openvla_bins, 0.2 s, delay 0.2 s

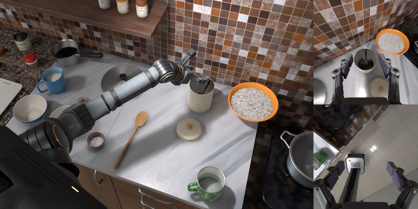R 444 377 803, 3 59 81, 41 73 -55, 106. L 160 -120 1243, 61 -3 79, 64 61 -46, 70. Camera 1179, -3 -59 -81

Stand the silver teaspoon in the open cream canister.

done
